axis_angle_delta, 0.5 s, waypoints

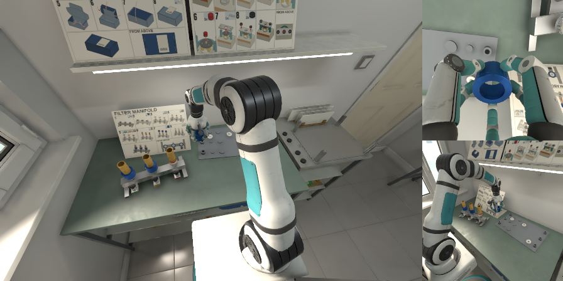R 611 138 187, 1 -1 -100, 79 62 0, 53, tips 0 -34 146, 32 -10 147, 20 28 147, -21 28 147, -33 -11 147. Base. Camera 19 174 817, 65 -12 -75, -18 -98 0

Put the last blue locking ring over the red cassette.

position: -8.9 16.3 4.8; rotation: 0.00 0.01 1.00 30.9; gripper: 3.8; thumb: 0.0 0.7 -0.2; index: -1.0 0.3 -0.3; middle: -0.8 -0.9 -0.4; ring: 0.7 -0.8 -0.3; little: 1.0 0.4 -0.3
